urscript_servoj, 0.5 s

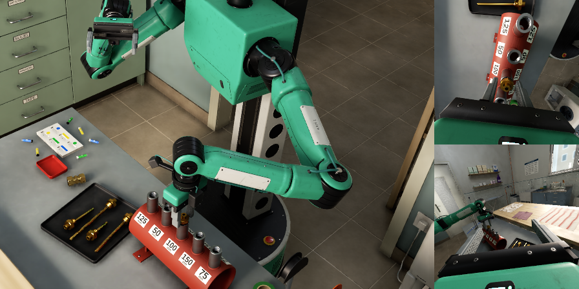R joints 47 19 -25 137 -128 68 17, 485 2 417, 50 86 -7, 86 -50 -1, 110. L joints 57 70 -44 106 -97 106 136, 523 463 191, 0 0 -100, -96 -27 -1, 40. Torso joints 606. Camera 1110 1302 1326, -47 -59 -65, -83 56 9
servoj([0.8129, 0.3278, -0.4432, 2.3860, -2.2304, 1.1822, 0.2923]) # right
rq_move(0) # right
servoj([0.9979, 1.2292, -0.7716, 1.8490, -1.6918, 1.8577, 2.3670]) # left
rq_move(163) # left
set_torso([0.606])

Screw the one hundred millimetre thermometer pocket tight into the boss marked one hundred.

servoj([0.9993, 1.2297, -0.7719, 1.8494, -1.6911, 1.8610, 2.3677]) # left
rq_move(195) # left
